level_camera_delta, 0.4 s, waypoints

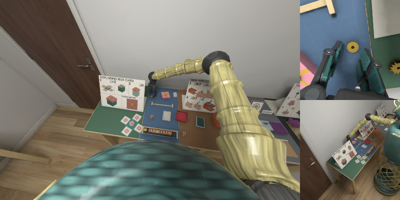R 27 787 705, 0 100 0, -78 0 63, 41. Base. Camera 818, 0 78 62, 100 0 0

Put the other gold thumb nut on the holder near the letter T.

R499507501500500500500 B500500500
